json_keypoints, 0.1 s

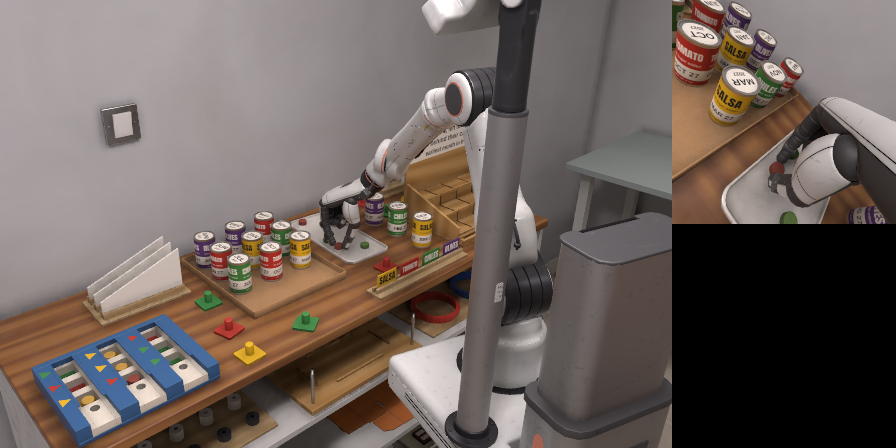R 671 65 29, 3 1 -100, 82 57 3, 6, tips 21 46 177, 22 86 179, 9 62 101, -14 58 89, -30 56 81. Base. Camera -713 709 820, 82 -38 -44, -42 -91 0
{"arm": {"points": [667.7, 63.7, 148.9, 660.3, 57.8, 28.6, 681.9, 72.8, 29.4], "thumb": [21.4, 46.3, 176.9], "index": [22.4, 85.9, 178.6], "middle": [9.0, 62.1, 100.7], "ring": [-14.3, 57.5, 89.1], "little": [-30.2, 56.0, 80.5]}, "base": [0.0, 0.0, 0.000]}

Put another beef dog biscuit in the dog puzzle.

{"arm": {"points": [660.3, 67.4, 162.9, 655.6, 63.4, 42.6, 672.0, 74.8, 43.3], "thumb": [22.1, 51.2, 175.7], "index": [22.9, 81.3, 177.0], "middle": [8.9, 61.9, 99.1], "ring": [-14.4, 58.5, 87.6], "little": [-30.3, 56.9, 79.9]}, "base": [0.0, -0.1, 0.000]}
